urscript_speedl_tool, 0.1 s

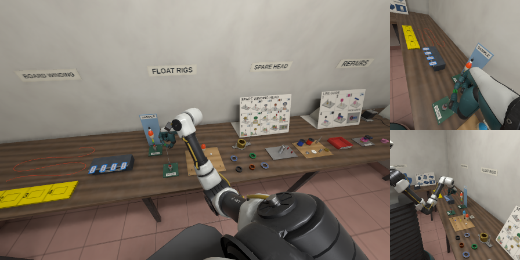R -142 488 431, -22 94 -26, -76 0 64, 2, tips 18 33 107, 18 58 108, 6 43 69, -10 41 61, -21 40 55. Base. Head -34 40. Camera 708, 1 66 75, 100 -1 0

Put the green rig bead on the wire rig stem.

speedl(in_tool([-0.043, 0.003, 0.107, 0.00, 0.00, 0.00]), a=5)
rq_move(255)
set_thumb([0.000, 0.000, 0.000])
set_index([0.000, 0.000, 0.000])
set_middle([0.000, 0.000, 0.000])
set_ring([0.000, 0.000, 0.000])
set_little([0.000, 0.000, 0.000])
set_base([0.000, 0.000, 0.00])
set_head([0.00, 0.00])
